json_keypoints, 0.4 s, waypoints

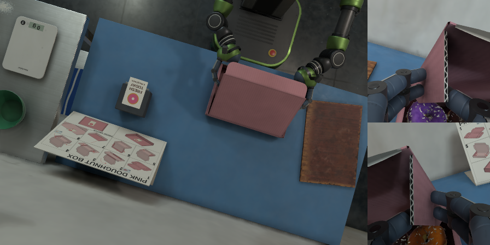R 542 -151 148, 100 7 -7, 5 -97 -23, 0, tips 0 -6 142, 12 10 145, -12 11 146. L 544 138 148, 99 -9 -7, -7 -97 23, 0, tips 0 6 142, 12 -10 145, -12 -12 146. Base. Camera 768 -239 1377, -3 -1 -100, -29 96 0
{"right": {"points": [422.1, -159.9, 156.7, 541.0, -141.5, 150.8, 542.1, -160.9, 146.1], "thumb": [0.0, -5.7, 142.4], "index": [11.5, 9.9, 145.0], "middle": [-11.5, 11.5, 146.2]}, "left": {"points": [425.1, 148.3, 156.0, 543.6, 127.8, 150.0, 545.0, 147.2, 145.4], "thumb": [0.0, 5.7, 142.1], "index": [11.5, -10.4, 145.0], "middle": [-11.5, -11.6, 145.9]}, "base": [0.0, 0.0, 0.000]}

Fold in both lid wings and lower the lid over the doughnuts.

{"right": {"points": [403.6, -186.2, 102.0, 516.5, -144.6, 105.7, 521.9, -163.7, 103.2], "thumb": [0.0, 2.4, 137.8], "index": [11.5, 0.5, 142.1], "middle": [-11.5, -1.1, 140.7]}, "left": {"points": [407.3, 175.1, 101.0, 519.5, 131.5, 104.9, 525.2, 150.5, 102.3], "thumb": [0.0, -1.6, 138.0], "index": [11.5, -0.7, 142.2], "middle": [-11.5, 0.2, 140.8]}, "base": [0.1, 0.1, 0.000]}
